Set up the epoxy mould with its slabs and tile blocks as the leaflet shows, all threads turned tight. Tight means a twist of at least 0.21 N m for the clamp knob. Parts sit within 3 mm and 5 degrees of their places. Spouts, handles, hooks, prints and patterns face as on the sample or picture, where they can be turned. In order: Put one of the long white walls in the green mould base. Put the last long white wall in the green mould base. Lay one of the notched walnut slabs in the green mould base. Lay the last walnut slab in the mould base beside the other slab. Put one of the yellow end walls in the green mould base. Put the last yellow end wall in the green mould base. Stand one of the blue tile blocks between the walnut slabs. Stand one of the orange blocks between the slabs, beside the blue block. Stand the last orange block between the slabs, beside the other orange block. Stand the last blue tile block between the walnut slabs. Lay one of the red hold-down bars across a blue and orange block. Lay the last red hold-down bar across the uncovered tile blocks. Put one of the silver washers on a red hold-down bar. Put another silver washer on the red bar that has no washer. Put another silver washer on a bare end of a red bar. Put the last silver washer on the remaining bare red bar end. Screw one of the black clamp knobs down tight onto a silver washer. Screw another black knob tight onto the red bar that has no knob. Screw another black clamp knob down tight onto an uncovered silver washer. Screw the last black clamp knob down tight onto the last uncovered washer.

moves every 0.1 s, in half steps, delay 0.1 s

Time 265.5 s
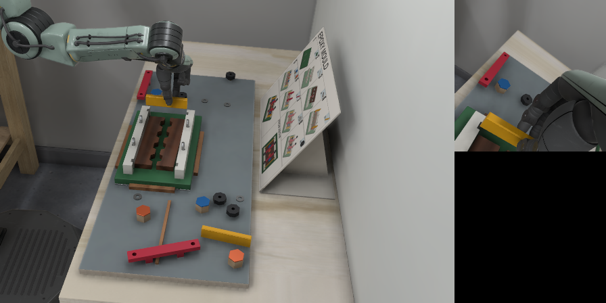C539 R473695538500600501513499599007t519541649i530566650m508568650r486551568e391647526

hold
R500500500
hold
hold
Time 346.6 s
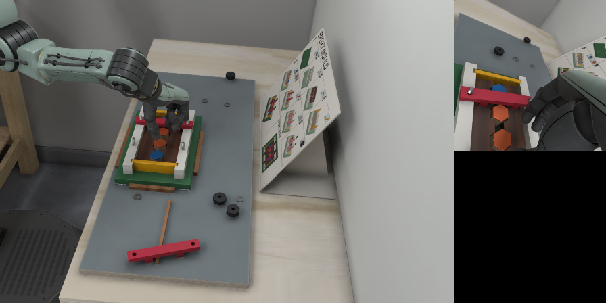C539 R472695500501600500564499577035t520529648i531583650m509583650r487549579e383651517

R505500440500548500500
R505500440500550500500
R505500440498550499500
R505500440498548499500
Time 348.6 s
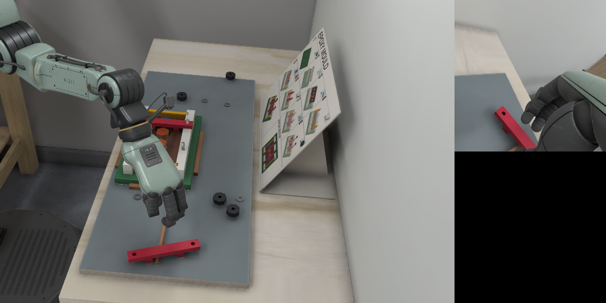C539 R478695432501600501552500414035t520529648i531583650m508583650r487549579e388647507

R506526451499540502500
R503536469499526502500
R502540488497512501500
R500526500
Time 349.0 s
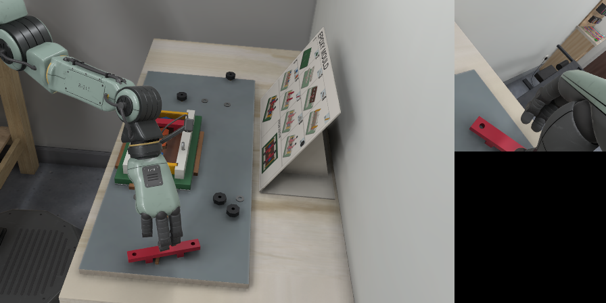C539 R479701423501600501528501404035t520529648i531583650m508583650r487549580e396641502

R501506503
R501500503500500500500
hold
R500504500
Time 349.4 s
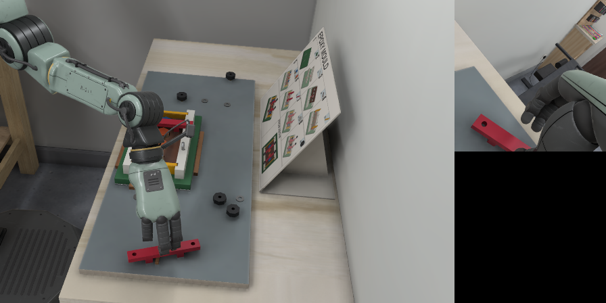C539 R479703423501600500528500404035t520529648i531583650m508583650r487549580e396641502

R498518499
R496534499
R498542499
R500538500t500501500i500499500m500498499
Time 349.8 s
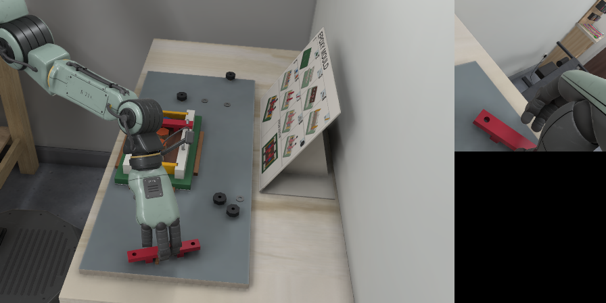C539 R478709423500600500528500404035t520529648i531583650m508583650r487549580e397641501

R499526502t500505500i500496500m500494499
R499514502m500495500
Ri500496500m500496500
R500500500t500503500i500496500m500496500
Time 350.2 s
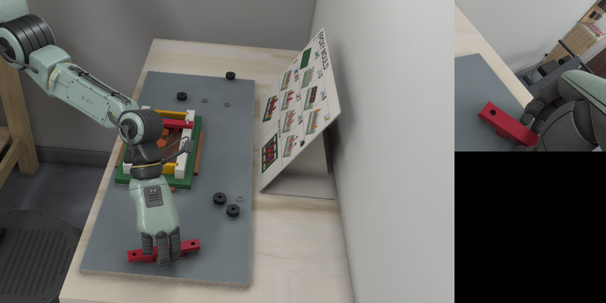C539 R478714423500600500528500404027t520533648i531580650m508578650r487549580e397640501

Rt500503500i500496500m500495500
Rt500504500i500496500
Rt499504500i500496500m500499500
Rt499499500i500496500m500501500
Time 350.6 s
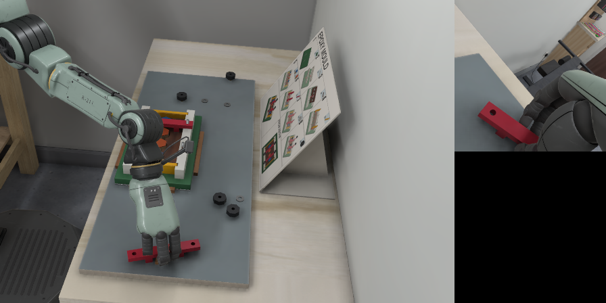C539 R479714423500600500528500404021t520535649i531575650m509574650r487549580e397640501

Rt500501500i499500500m500499500
Rt500505499i499499500m499496499r500500499
Rt501511497i499498499m499495498r500500496
Rt501511497i500496499m499495498
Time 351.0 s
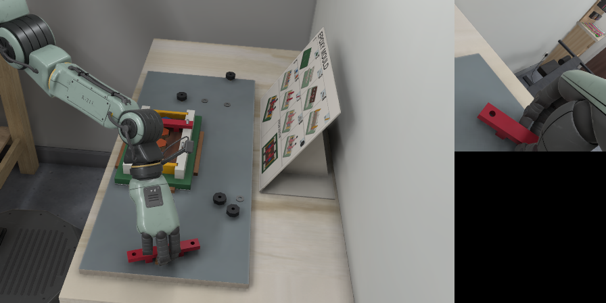C539 R478714423500600500528500404020t519536649i530575650m508574650r487549579e397640501

R500498500m500495498r500500496
R500480500i499494498m500494498r500500497
R500458500t501510498r500500497
R499434504r500500497
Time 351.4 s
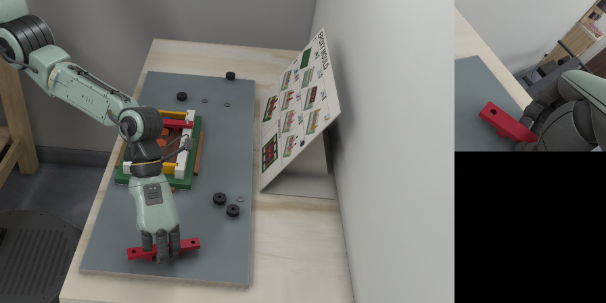C539 R479711423501600500528500404018t520537648i531574650m508574650r487549574e397640501

R498416512i500495499r500501497
R495422537500504500500
R491442563502510501500r500501497
R489468586502512501500
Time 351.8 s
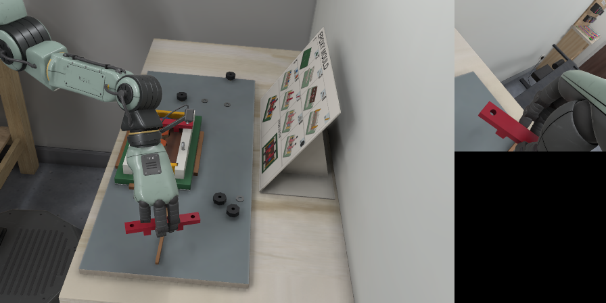C539 R477695429501600500525500403018t520537649i531574650m508573650r487550571e394643504

R489488596502512501500
R487500602501512503500r500501498
R488500600501512503500
R488500600502512501500
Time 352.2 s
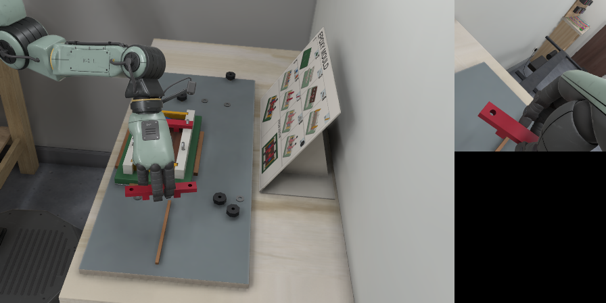C539 R475692450501600500516500401018t520537649i531574650m508573650r487551568e390649515

R488500600502514501500
R488500600504514501500
R488500600504512501500
R488500600502512501500
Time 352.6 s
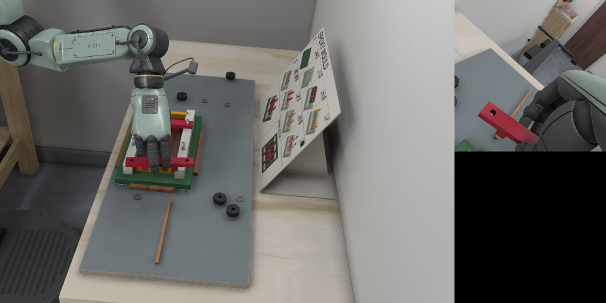C539 R472692472501600501506501400018t520537649i531574650m508573650r487551567e385652525

R486502599502514501500
R487504596502512501500
R488508588502510501500
R493518557501508503500
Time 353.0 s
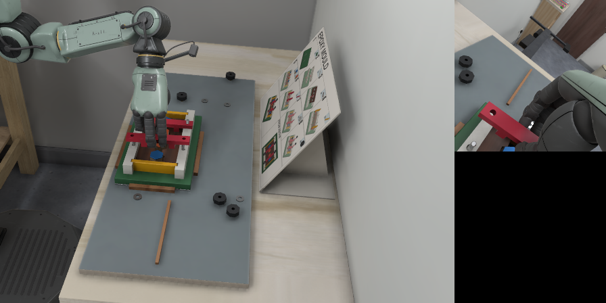C539 R469692493502600501497501400018t520537649i531574650m508573650r487551567e381654532

R498526527
R500520511504502501500
R499508504
R500502500
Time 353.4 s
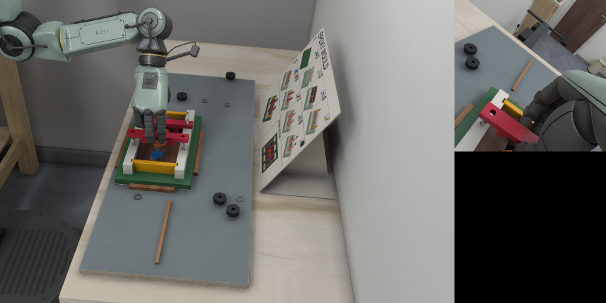C539 R468697499501600502494502400018t520537649i531574650m508573650r487551567e381654534

hold
hold
R500504500498496499500
R500510500
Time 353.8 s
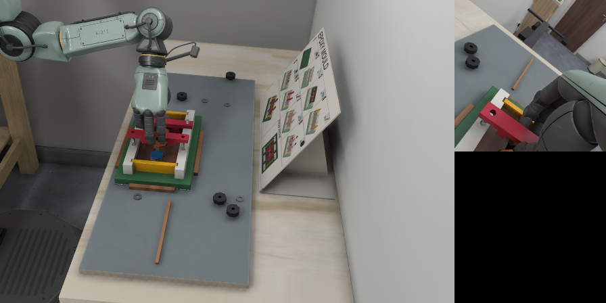C539 R468697499501600502494502400018t520537649i531574650m508573650r487551567e381654534

R499514502498498499500
R499514502
R500510500
hold
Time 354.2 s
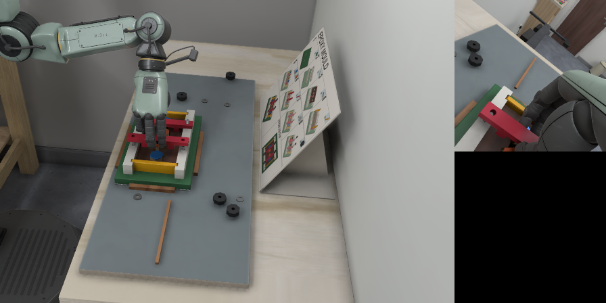C539 R468700499501600501496501400018t520537649i531574650m508573650r487551567e379655535

hold
hold
R499500502493500502500
R500502504489500502500
R500506504
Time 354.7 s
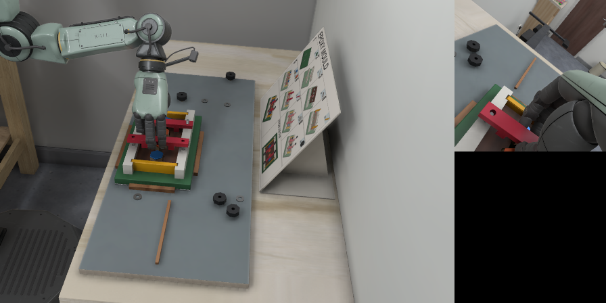C539 R468701499501600498496498400018t520537649i531574650m508573650r487551567e380655535

R501512503
R498512499504500500500
R499506497509500499500
R501502498507500498500
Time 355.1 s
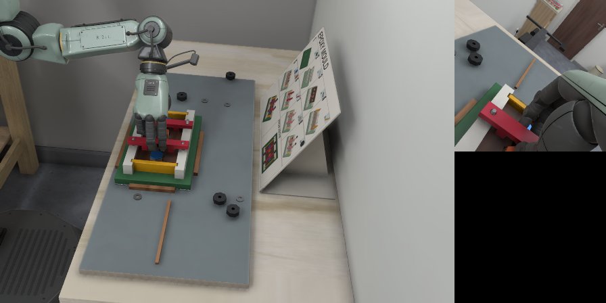C539 R468703499501600497496497400018t520537649i531574650m508574650r487551567e379655535

hold
hold
R501504498500498500500
R499510497t500508498i499496499m500496499r500501500
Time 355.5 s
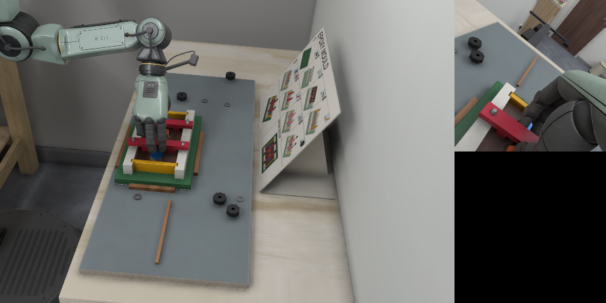C539 R468703499501600501496501400018t520537649i531574650m508574650r487551567e379655535

Rt500503500i500499500m500499500r500501500
R500500500t500499500i500501500m500501500r500499500
Rr500499500
Rt500499500i500501500m500501500
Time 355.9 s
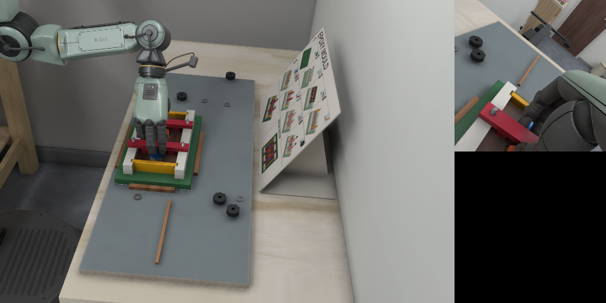C539 R468704499501600501497501400021t520535649i531575650m508575650r487551567e379655535

Ri500501500m500501500
Rt500497500i500503500m500503500
Rt500494500i500507500m500507500r500499504
Rt500495500i500506500r500499506
Rt500498500r500498509
